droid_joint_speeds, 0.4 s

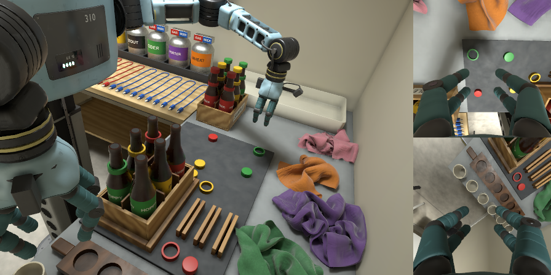R joints 103 75 -86 108 98 -104 -16, 429 -350 311, 0 0 -100, 64 77 0, 43, tips 19 -29 131, 19 30 131, -19 30 131, -19 -29 131. L joints 99 47 -108 75 -80 81 -63, 557 302 188, -1 -1 -100, 1 -100 1, 42, tips 19 30 131, 19 -29 131, -19 -29 131, -19 30 131. Torso joints 742. Base. Camera 651 -456 608, -28 76 -59, 90 42 11

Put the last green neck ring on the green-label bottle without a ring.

[-0.01, 0.01, -0.01, 0.01, -0.01, 0.02, 0.00, 0.62, 0.000, 0.000, 0.000, 0.000, 0.000, 0.000, 0.000, 0.000, 0.000, 0.000, 0.000, 0.000, -0.45, -0.22, -0.09, -0.47, 0.00, -0.43, -0.49, 0.62, 0.000, 0.000, 0.000, 0.000, 0.000, 0.000, 0.000, 0.000, 0.000, 0.000, 0.000, 0.000, 0.007, 0.000, 0.000, 0.000]
